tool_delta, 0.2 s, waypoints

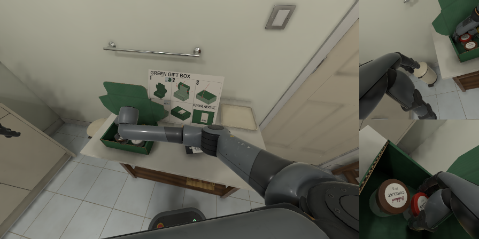R -299 542 421, 4 98 20, -85 -7 51, 50, tips 17 12 124, 26 77 125, 6 79 125, -13 42 57. L -526 311 161, 0 100 0, 14 0 -99, 96, tips 17 13 122, 29 -106 123, 6 -107 125, -13 -40 67. Base. Head -8 48. Camera 579, 0 74 67, 100 0 0

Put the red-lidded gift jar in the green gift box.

R500500500499500499499t500499500i500501500m500501500r500499500 L500500500t500500500r500500500 B500500500
